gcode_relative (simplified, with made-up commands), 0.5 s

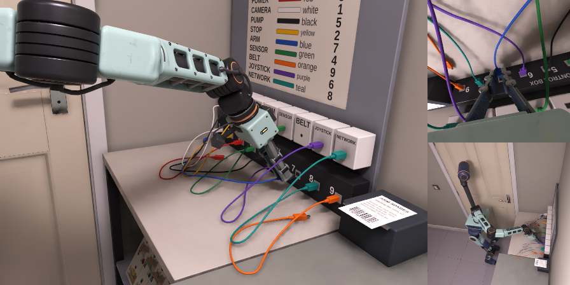R 748 -103 58, 58 -1 -82, 0 100 -1, 15. Base. Camera 249 -744 405, 42 84 -33, 90 -44 1

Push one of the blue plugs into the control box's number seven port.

G91 G1 X8.2 Y-0.4 Z-0.1 A0.0 B0.0 C-0.5 S0.0
